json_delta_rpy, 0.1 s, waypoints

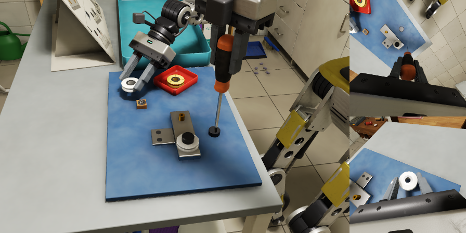R 569 -188 62, 69 35 -64, 45 -89 0, 47. L 465 83 258, 0 0 -100, -42 91 0, 29. Camera 703 488 530, -27 -71 -65, -94 33 2

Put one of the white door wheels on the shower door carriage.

{"right": {"position": {"x": -46.0, "y": 79.9, "z": 30.0}, "rotation": {"roll": 0.3, "pitch": 0.2, "yaw": 13.7}, "grip": 0.33}, "left": {"position": {"x": -1.0, "y": -0.9, "z": 1.0}, "rotation": {"roll": 0.0, "pitch": -0.1, "yaw": -0.2}, "grip": 0.17}}
